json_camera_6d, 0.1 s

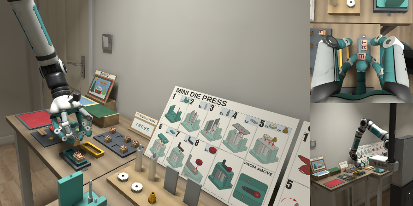R -274 120 666, 33 94 -7, -94 34 9, 42, tips 0 -49 146, 47 -15 147, 11 14 149, 12 -17 93, -17 -6 149. Base. Camera 425, 11 -95 -30
{"arm": {"position": [-0.274, 0.120, 0.666], "rotation": [-0.110, -0.039, -0.993, -0.936, 0.340, 0.090], "gripper": 0.042, "thumb": [0.000, -0.049, 0.146], "index": [0.047, -0.015, 0.147], "middle": [0.011, 0.014, 0.149], "ring": [0.012, -0.017, 0.093], "little": [-0.017, -0.006, 0.149]}, "base": [0.000, 0.000, 0.000]}

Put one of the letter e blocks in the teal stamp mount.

{"arm": {"position": [-0.277, 0.131, 0.660], "rotation": [-0.109, -0.048, -0.993, -0.936, 0.342, 0.086], "gripper": 0.027, "thumb": [0.000, -0.049, 0.146], "index": [0.047, -0.015, 0.147], "middle": [-0.004, 0.002, 0.139], "ring": [0.012, -0.017, 0.093], "little": [-0.001, 0.004, 0.139]}, "base": [0.000, 0.000, 0.000]}
